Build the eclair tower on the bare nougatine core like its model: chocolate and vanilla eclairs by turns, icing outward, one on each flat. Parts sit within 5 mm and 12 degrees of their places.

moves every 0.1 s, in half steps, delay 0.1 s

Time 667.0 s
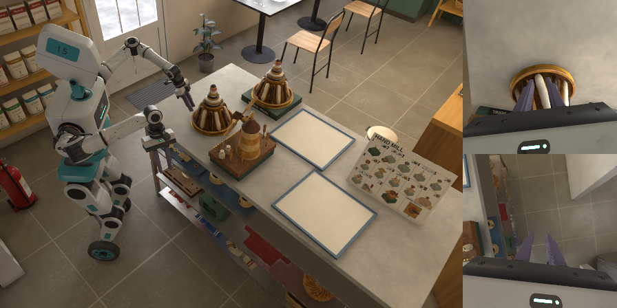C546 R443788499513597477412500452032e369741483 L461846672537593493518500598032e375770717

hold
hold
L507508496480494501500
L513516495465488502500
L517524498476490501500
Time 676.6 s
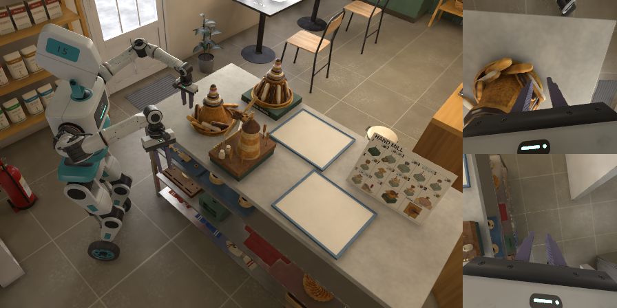C546 R443788499513597477412500452032e369741483 L454838669497600505410495544038e390763701

L496500493489434510500e505500493
L498498492487432509500e503506501
L500498491484432508500e497506508
L502494490483432506500
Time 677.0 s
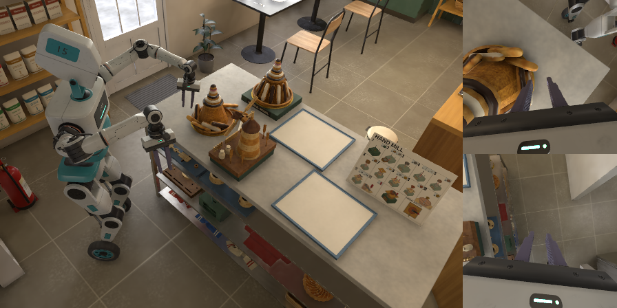C546 R443788499513597477412500452032e369741483 L453838667490599491401490495038e390764701

L505492488482432505500
L510492488479432504500
L510492488479432502500
L512494487479432499500
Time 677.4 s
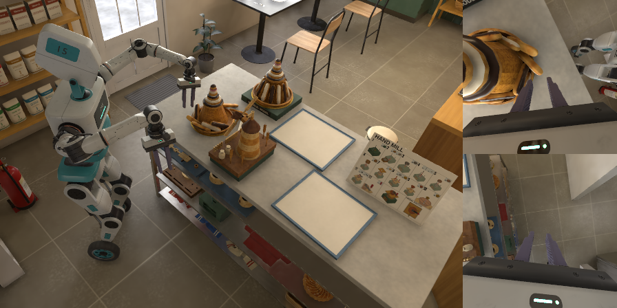C546 R443788499513597477412500452032e369741483 L455836664496596473416483449038e386765706

L515496486480434497500
L515502486481438494500e461500533
L513510486483444493500
L509520487488458495500
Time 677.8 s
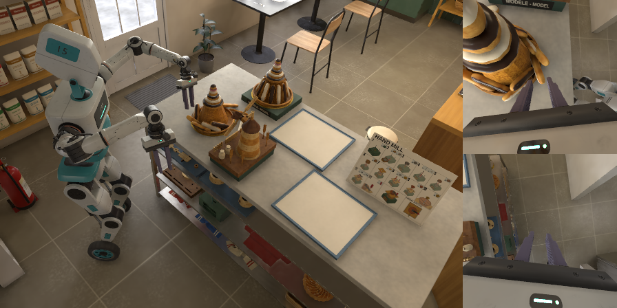C546 R443788499512597477412500452032e369741483 L458836661515591463447476419038e378766714

L505530488491472496500
L503526492495486498500
hold
L499502498500500500500
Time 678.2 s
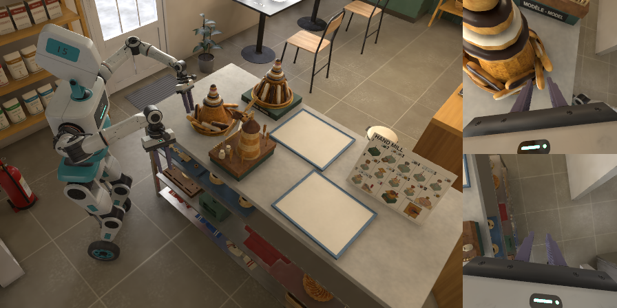C546 R443788500513597477412500452032e369741483 L459841659522590461458473414038e376768716

hold
hold
L500500500502500499500
L498504496512502494500
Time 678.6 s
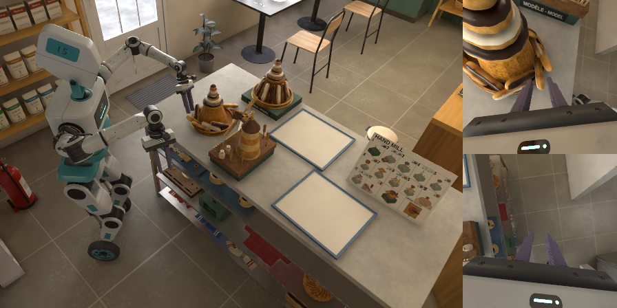C546 R443788500513597477412500452032e369741483 L459841659522590462457474413038e376768716

L496508493520506487500
L497508490526508485500e503494496
L497510490527508486500
L497512490527508486500
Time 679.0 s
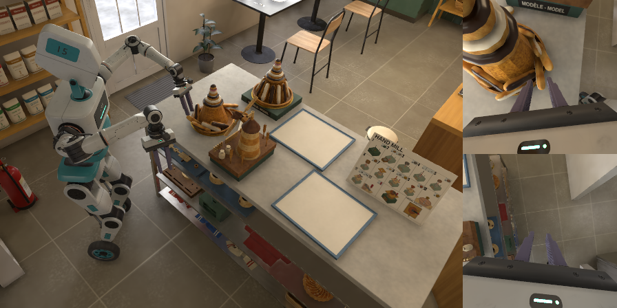C546 R443788500513597477412500452032e369741483 L458843657530593477451494413038e377766714

L497510490524508486500e509492491
L499510494513506491500e506508499
L499514498e504514503
L501520502
